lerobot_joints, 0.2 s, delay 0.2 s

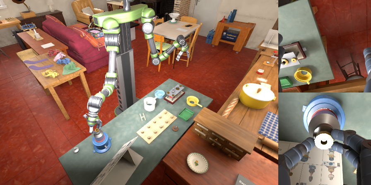R joints 51 31 82 -10 -74 -165, 458 -718 980, -1 0 -100, -40 92 0, 25, tips 0 -24 145, 12 19 146, -12 18 146. L joints 35 9 133 -23 -106 -158, 385 479 1068, 0 0 -100, 34 94 0, 126, tips 0 75 145, 12 -74 147, -12 -74 147. Torso joints 666. Base. Camera 1136 -902 1875, -56 51 -66, 69 72 -3
{"right_j1.pos": 51.0, "right_j2.pos": 30.9, "right_j3.pos": 82.1, "right_j4.pos": -10.3, "right_j5.pos": -74.4, "right_j6.pos": -165.5, "right_grip.pos": 20, "right_thumb_x.pos": 0.0, "right_thumb_y.pos": -23.8, "right_thumb_z.pos": 144.6, "right_index_x.pos": 11.5, "right_index_y.pos": 18.8, "right_index_z.pos": 145.9, "right_middle_x.pos": -11.5, "right_middle_y.pos": 17.9, "right_middle_z.pos": 146.2, "left_j1.pos": 34.7, "left_j2.pos": 9.3, "left_j3.pos": 132.9, "left_j4.pos": -22.6, "left_j5.pos": -106.3, "left_j6.pos": -158.2, "left_grip.pos": 100, "left_thumb_x.pos": 0.0, "left_thumb_y.pos": 75.2, "left_thumb_z.pos": 145.4, "left_index_x.pos": 11.5, "left_index_y.pos": -74.1, "left_index_z.pos": 146.5, "left_middle_x.pos": -11.5, "left_middle_y.pos": -74.1, "left_middle_z.pos": 146.5, "t1.pos": 665.7, "forward.pos": 0.0, "left.pos": 0.0, "turn_left.pos": 0.0}

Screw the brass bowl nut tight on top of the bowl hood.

{"right_j1.pos": 47.3, "right_j2.pos": 35.4, "right_j3.pos": 74.6, "right_j4.pos": -33.0, "right_j5.pos": -86.5, "right_j6.pos": -127.1, "right_grip.pos": 4, "right_thumb_x.pos": 0.0, "right_thumb_y.pos": -11.8, "right_thumb_z.pos": 140.6, "right_index_x.pos": 11.5, "right_index_y.pos": 8.7, "right_index_z.pos": 143.4, "right_middle_x.pos": -11.5, "right_middle_y.pos": 9.0, "right_middle_z.pos": 143.1, "left_j1.pos": 34.8, "left_j2.pos": 9.3, "left_j3.pos": 132.9, "left_j4.pos": -22.6, "left_j5.pos": -106.3, "left_j6.pos": -158.2, "left_grip.pos": 100, "left_thumb_x.pos": 0.0, "left_thumb_y.pos": 75.2, "left_thumb_z.pos": 145.4, "left_index_x.pos": 11.5, "left_index_y.pos": -74.1, "left_index_z.pos": 146.5, "left_middle_x.pos": -11.5, "left_middle_y.pos": -74.1, "left_middle_z.pos": 146.5, "t1.pos": 665.7, "forward.pos": -0.1, "left.pos": 0.1, "turn_left.pos": 0.0}
